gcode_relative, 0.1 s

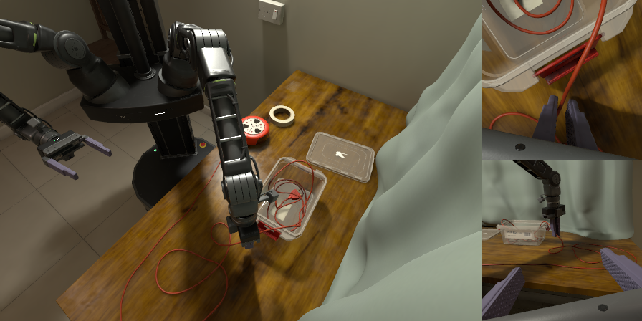R 409 -127 158, 57 81 -12, 81 -54 23, 110. L 686 318 59, 13 6 -99, 99 9 14, 14. Camera 895 267 742, -59 9 -80, 15 99 0

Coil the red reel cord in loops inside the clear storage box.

T2 G91 G1 X0.0 Y0.0 Z0.0 A0.0 B0.0 C0.0 S0.2
